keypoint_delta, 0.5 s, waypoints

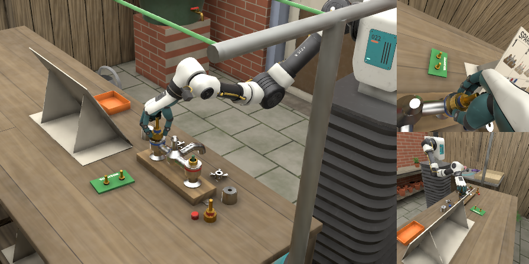R -111 826 1386, 0 100 1, -99 0 -11, 28, tips 16 25 124, 23 69 125, 5 67 124, -9 40 60, -21 40 54. Base. Camera 949, 1 51 86, 100 -2 0

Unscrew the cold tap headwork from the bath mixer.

R500500500466499527532500476t498515496i500492498m501494498r499502497l500502497 B500500500
